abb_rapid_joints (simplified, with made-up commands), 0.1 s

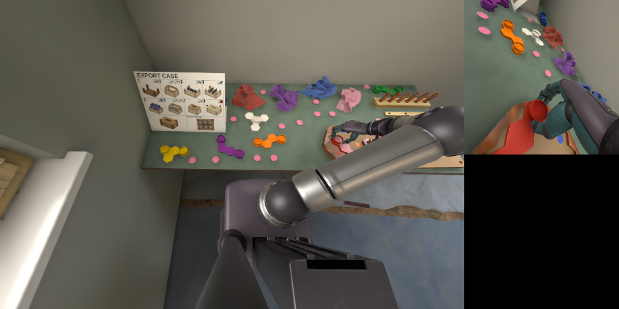R joints 68 59 13 71 26 64 -121, 408 -401 99, -2 -1 -100, 69 72 -2, 39, tips 15 20 124, 24 74 125, 6 73 125, -10 43 56, -22 42 51. Torso joints 706. Base. Camera 1 152 798, 41 0 -91, 0 -100 0
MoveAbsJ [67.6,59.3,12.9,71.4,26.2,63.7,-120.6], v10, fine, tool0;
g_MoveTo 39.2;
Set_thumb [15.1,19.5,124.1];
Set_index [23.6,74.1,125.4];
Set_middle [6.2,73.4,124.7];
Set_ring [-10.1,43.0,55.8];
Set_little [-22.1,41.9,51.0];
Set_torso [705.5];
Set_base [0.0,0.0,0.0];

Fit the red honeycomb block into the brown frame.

MoveAbsJ [67.2,63.2,12.4,68.6,25.3,63.9,-121.0], v200, fine, tool0;
g_MoveTo 24.8;
Set_thumb [16.1,33.6,121.4];
Set_index [22.8,66.9,124.3];
Set_middle [6.1,66.7,123.0];
Set_ring [-10.2,43.2,55.6];
Set_little [-21.4,41.2,50.7];
